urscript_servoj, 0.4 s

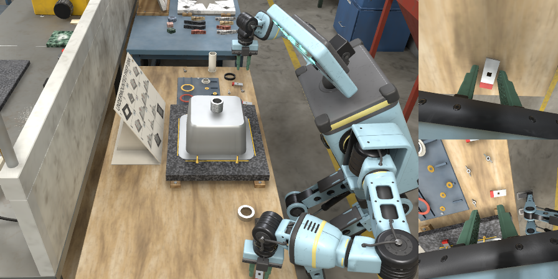R joints 141 92 -89 118 -81 107 119, 369 -479 186, 0 0 -100, -100 3 0, 31. L joints 120 87 -99 118 84 -79 -70, 400 453 15, 1 0 -100, -98 20 -1, 34. Torso joints 320. Base. Camera 608 1119 1076, -5 -77 -63, -100 4 3
servoj([2.4690, 1.6030, -1.5599, 2.0568, -1.4210, 1.8757, 2.0771]) # right
rq_move(183) # right
servoj([2.0873, 1.5158, -1.7323, 2.0511, 1.4595, -1.3742, -1.2228]) # left
rq_move(176) # left
set_torso([0.320])
set_base([0.000, 0.000, 0.0000])

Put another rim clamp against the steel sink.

rq_move(254) # left
